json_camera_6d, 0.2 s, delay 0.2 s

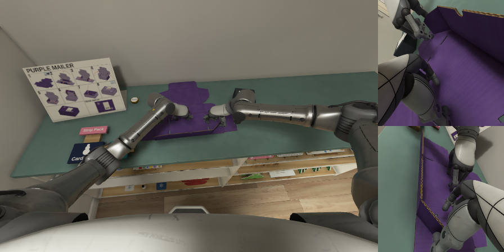R 139 -8 810, 4 57 82, -93 -27 23, 30, tips 14 18 122, 17 83 123, 7 47 81, -11 43 72. L -39 -37 872, -1 33 94, -100 7 -3, 30, tips 14 -19 122, 16 -82 123, 7 -47 80, -11 -43 72. Base. Head 0 55. Camera 703, 0 -57 -82
{"right": {"position": [0.139, -0.008, 0.810], "rotation": [-0.353, 0.774, -0.526, -0.935, -0.270, 0.230], "gripper": 0.030, "thumb": [0.014, 0.018, 0.122], "index": [0.017, 0.083, 0.123], "middle": [0.007, 0.047, 0.081], "ring": [-0.011, 0.043, 0.072]}, "left": {"position": [-0.039, -0.037, 0.872], "rotation": [0.076, 0.941, -0.330, -0.997, 0.069, -0.031], "gripper": 0.030, "thumb": [0.014, -0.019, 0.122], "index": [0.016, -0.082, 0.123], "middle": [0.007, -0.047, 0.080], "ring": [-0.011, -0.043, 0.072]}, "base": [0.000, 0.000, 0.000], "head": [0.000, 0.963]}

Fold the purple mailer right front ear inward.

{"right": {"position": [0.109, -0.018, 0.814], "rotation": [-0.087, 0.860, -0.503, -0.996, -0.081, 0.033], "gripper": 0.030, "thumb": [0.015, 0.018, 0.122], "index": [0.017, 0.083, 0.123], "middle": [0.007, 0.047, 0.081], "ring": [-0.011, 0.043, 0.072]}, "left": {"position": [-0.040, -0.028, 0.880], "rotation": [0.083, 0.937, -0.339, -0.997, 0.080, -0.022], "gripper": 0.030, "thumb": [0.014, -0.019, 0.125], "index": [0.016, -0.083, 0.123], "middle": [0.007, -0.047, 0.081], "ring": [-0.011, -0.043, 0.072]}, "base": [0.000, 0.000, 0.000], "head": [0.001, 0.963]}
